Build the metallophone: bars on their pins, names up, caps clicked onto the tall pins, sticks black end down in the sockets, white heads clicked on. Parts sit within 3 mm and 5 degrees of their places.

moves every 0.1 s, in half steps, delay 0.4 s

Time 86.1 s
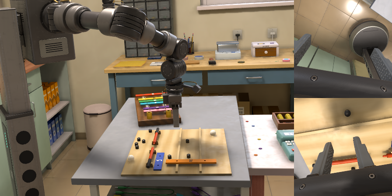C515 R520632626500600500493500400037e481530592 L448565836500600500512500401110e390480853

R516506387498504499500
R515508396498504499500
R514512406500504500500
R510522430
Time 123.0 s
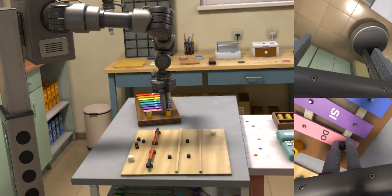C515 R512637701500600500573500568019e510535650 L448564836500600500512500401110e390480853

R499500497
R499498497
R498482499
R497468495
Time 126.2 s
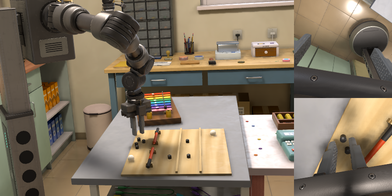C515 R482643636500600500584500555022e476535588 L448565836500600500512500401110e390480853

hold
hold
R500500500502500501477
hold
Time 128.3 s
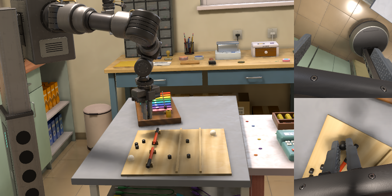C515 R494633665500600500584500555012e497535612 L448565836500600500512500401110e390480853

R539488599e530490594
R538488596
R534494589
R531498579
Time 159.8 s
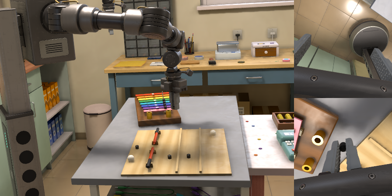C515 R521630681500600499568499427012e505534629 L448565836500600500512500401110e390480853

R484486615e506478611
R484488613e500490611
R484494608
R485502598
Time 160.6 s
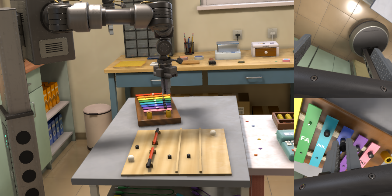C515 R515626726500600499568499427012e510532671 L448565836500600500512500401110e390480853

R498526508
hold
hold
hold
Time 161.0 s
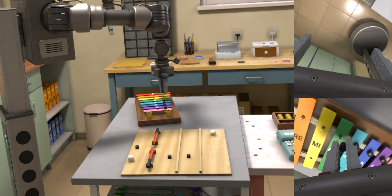C515 R513630740500600499568499427012e507536686 L448565836500600500512500401110e390480853

hold
R501502498
R501506498
R501512498
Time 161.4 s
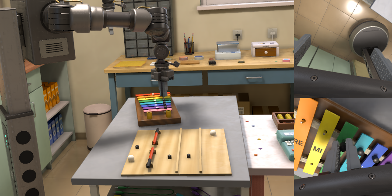C515 R512633741500600499568500427012e507538688 L448565836500600500512500401110e390480853

R500516500
R500518500
R500518500
R500520500
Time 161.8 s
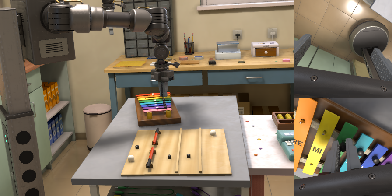C515 R512635741500600499568500427012e507539688 L448565836500600500512500401110e390480853

R500522500
R500530500
R500534500
R500536500
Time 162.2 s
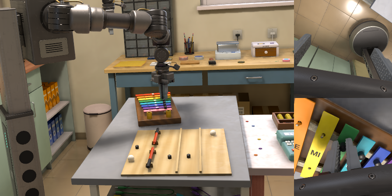C515 R512637741500600499568499427012e506540688 L447564836500600500512500401110e390480853

hold
hold
R501526498
R501516498
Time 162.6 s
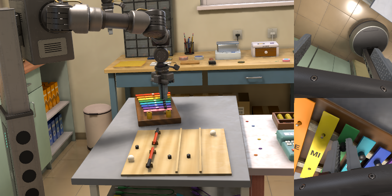C515 R512637741501600499568499427012e506541689 L447564836500600500512500401110e390480853

R500506500
R500498500500500500500
R500496500
hold
hold
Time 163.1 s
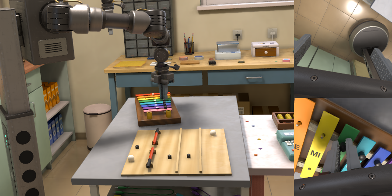C515 R512637741500600499568499427012e506541688 L447565836500600500512500401110e390480853

hold
hold
R500494500500500500511
hold
hold
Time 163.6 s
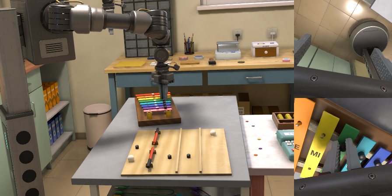C515 R512637741500600499568499427012e506541688 L448564836500600500512500401110e390480853

hold
hold
hold
hold
hold
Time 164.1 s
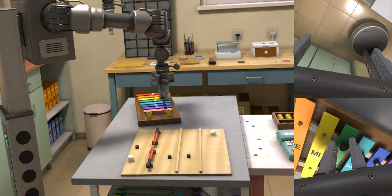C515 R512636741500600499568499427023e506540688 L448564836500600500512500401110e390480853

hold
R499482497
R497462491
R490454459
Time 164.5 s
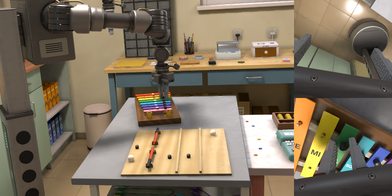C515 R513636741500600499568499427023e506540688 L448565836500600500512500401110e390480853

R483460423
R477476398
R473488388e514486397
R470500385e508490391
R470504385
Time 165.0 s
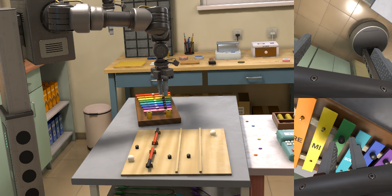C515 R512631739500600499568499427023e508536684 L448565836500600500512500401110e390480853

R471508383
R471508383
R471508383
R471508383
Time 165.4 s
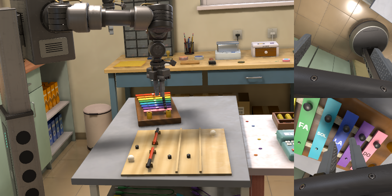C515 R506628715501600500568499427023e511533658 L448564836500600500512500401110e390480853

R470508385
R470508385
R470508385
R471508383e440494386
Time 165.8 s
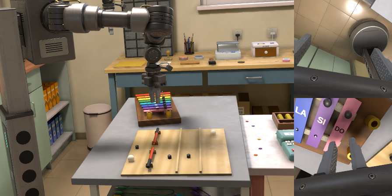C515 R500629692500600500568499427023e507534635 L448565836500600500512500401110e390480853

R471508383e432488385
R473506384
R472506386
R469508387
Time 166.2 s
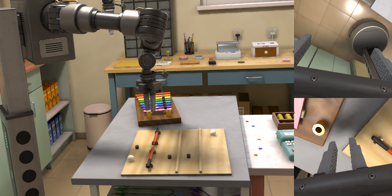C515 R494631669500600500568500427023e497535612 L448565836500600500512500401110e390480853

R471508388
R472510392
R475514397
R477518408
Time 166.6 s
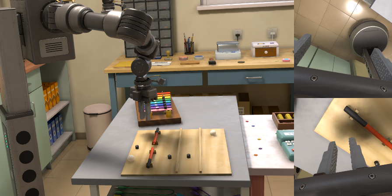C515 R488632646500600500568500427023e480533591 L448565836500600500512500401110e390480853

R484524432
R489528456
R494522479
hold
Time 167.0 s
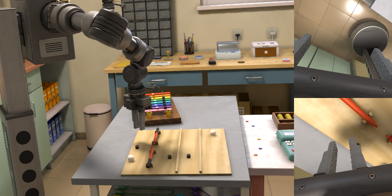C515 R482634625500600500568500427023e461530578 L448564836500600500512500401110e390480853

hold
hold
hold
hold
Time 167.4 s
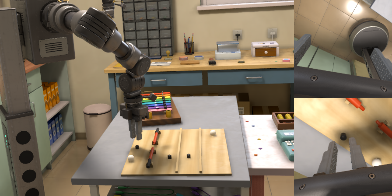C515 R480639617500600499568499427023e457530576 L448565836500600500512500401110e390480853

hold
R501500503
hold
hold
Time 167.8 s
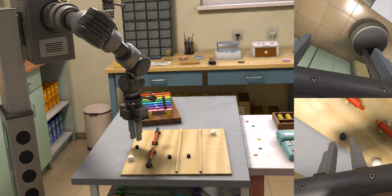C515 R480639617500600499568499427023e457530576 L448565836500600500512500401110e390480853

hold
R500512500
R500524500
R500532500
R500532500
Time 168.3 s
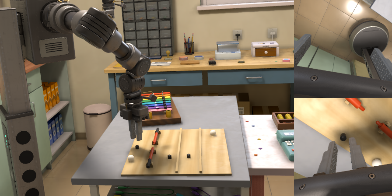C515 R481639617500600499568499427023e458530576 L448565836500600500512500401110e390480853

R501530498
R498526499
hold
hold
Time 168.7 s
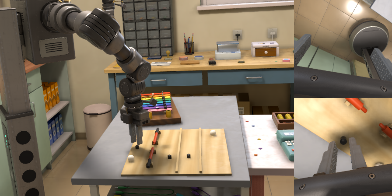C515 R481644617500600499568499427023e461531578 L448565836500600500512500401110e390480853

R500500500
R500500500502500501477
hold
hold
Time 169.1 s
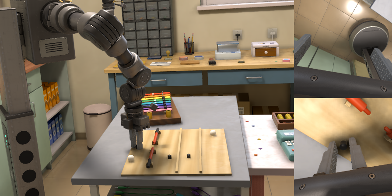C515 R481648617500600499568499427023e463532579 L448565836500600500512500401110e390480853

hold
hold
hold
R500482500
R502462507
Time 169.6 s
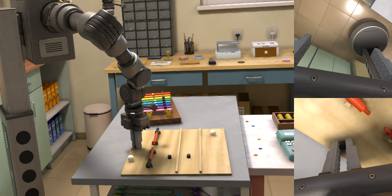C515 R481648617500600500568500427011e463532579 L448565836500600500512500401110e390480853

R508448534
R513448563
R520456588
R525468603
R527480610
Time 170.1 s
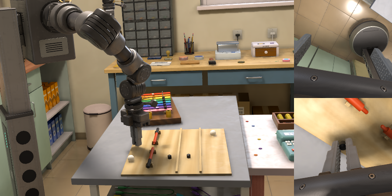C515 R481643618500600500568500427011e461531578 L448565836500600500512500401110e390480853

R525484611
R524486609
R523486611e589510601
R524488613e585506608
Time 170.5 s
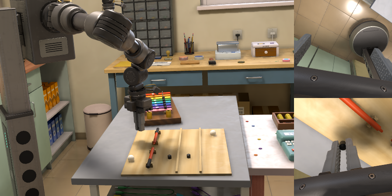C515 R486635638500600500568500427011e475533587 L448565836500600500512500401110e390480853

R526488614e576502609
R525488611e565502611
R525488611e556498611
R525488611
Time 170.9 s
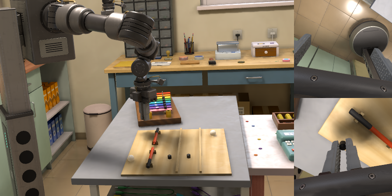C515 R490633657500600500568500427011e488536600 L448565836500600500512500401110e390480853

R525488611
R525488611
R525488611e527476616
R525488611e520472612
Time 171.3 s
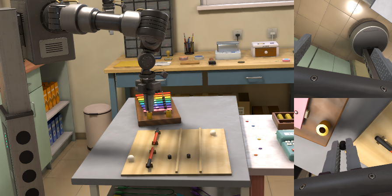C515 R496630682500600500568500427011e505536628 L448564836500600500512500401110e390480853

R525488609e512478611
R525488611
R524488609
R523488611
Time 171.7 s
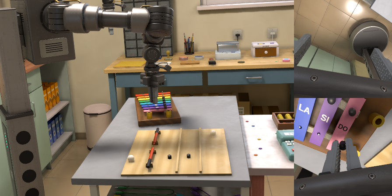C515 R501628704500600500568500427011e510533650 L448565836500600500512500401110e390480853

R522492606
R523496602
R522502595
R520516582
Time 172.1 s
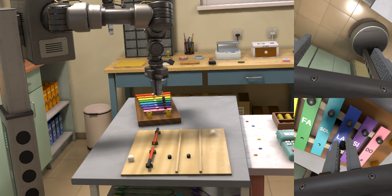C515 R505626723499600500568500427011e511531666 L448565836500600500512500401110e390480853

R516528568
R509536543
R505536523
R503526505
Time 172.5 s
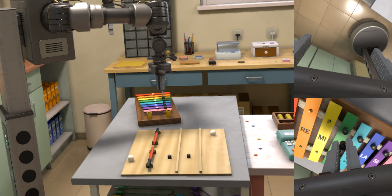C515 R510626745499600500568500427011e507532690 L448565836500600500512500401110e390480853

hold
hold
hold
hold
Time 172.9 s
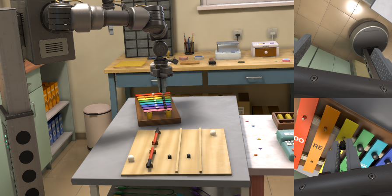C515 R512632751500600500568500427011e504536697 L448565836500600500512500401110e390480853

R500506500
R500516500
R498522499
R498522499
R500522500
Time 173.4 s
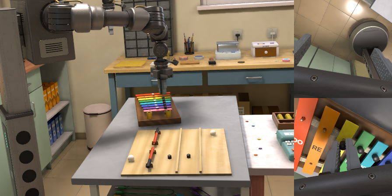C515 R512633751500600500568500427011e504537697 L448565836500600500512500401110e390480853

R500522500
R500526500
R500534500
hold
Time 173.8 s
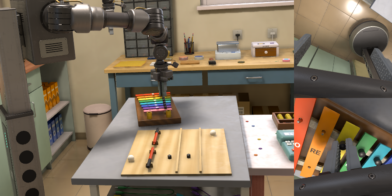C515 R512636751500600500568500427011e503540697 L448565836500600500512500401110e390480853

R500536500
hold
hold
R500526500
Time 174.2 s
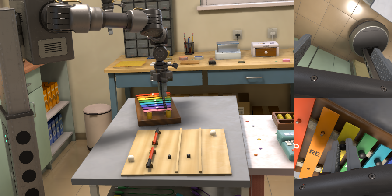C515 R512637751501600500568500427011e503540698 L447564836500600500512500401110e390480853

R500516500
R500506500
R500496500500500500500
R500494500
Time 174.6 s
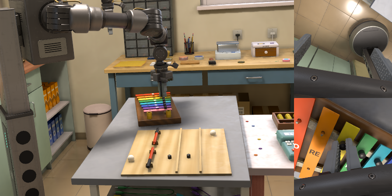C515 R512637751501600500568500427011e503540698 L447564836500600500512500401110e390480853

hold
hold
R499494502500500500512
hold
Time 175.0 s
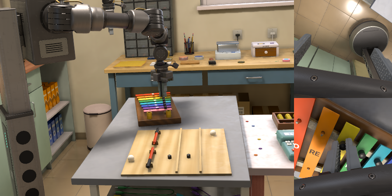C515 R512637751500600500568500427011e503540697 L448565836500600500512500401110e390480853

hold
hold
hold
hold
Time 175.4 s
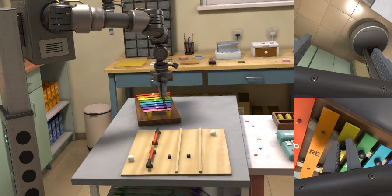C515 R512637751500600500568500427020e503540697 L448564836500600500512500401110e390480853

hold
hold
R499500497
hold
hold
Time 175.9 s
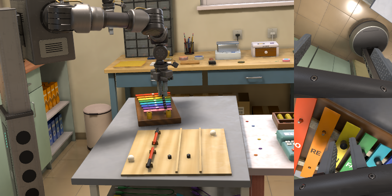C515 R512636751500600500568500427023e503539697 L448565836500600500512500401110e390480853

hold
R501482498
R499464489
R500452460
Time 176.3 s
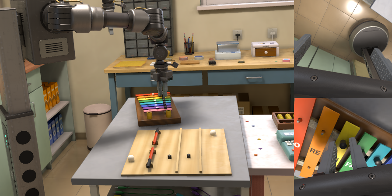C515 R512636751500600500568500427023e503539697 L448565836500600500512500401110e390480853

R498460423500502500500
R500472397500504500500e532474397
R499488386e526484389
R500498382500504500500e519488389
R498504384
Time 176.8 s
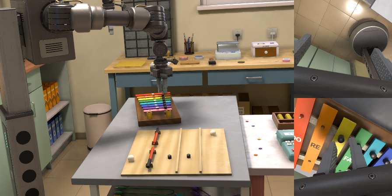C515 R512629746501600500568500427023e507534688 L448565836500600500512500401110e390480853

R498506384499504502500
R499506382499504502500
R499506382
R499506382500504500500
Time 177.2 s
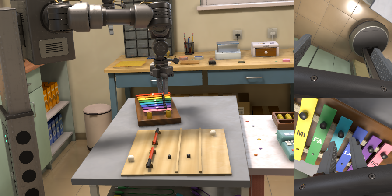C515 R511627727501600501567500425023e510532672 L448565836500600500512500401110e390480853

R499508382
R499508382500504500500
R498506384497504501500e465496394
R499506382497504501500e461490401
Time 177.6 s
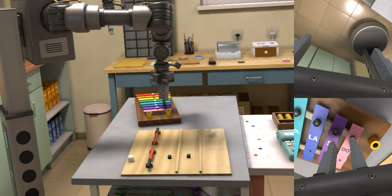C515 R511628701501600501565500424023e509532643 L448565836500600500512500401110e390480853

R500506384500504500500
R498508384500504500500
R499506380
R499506382500504500500
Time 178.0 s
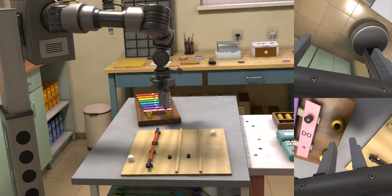C515 R510629677500600500563500422023e502531622 L448564836500600500512500401110e390480853

R498506384500504500500
R498506384500504500500
R499506382
R500506382498504499500
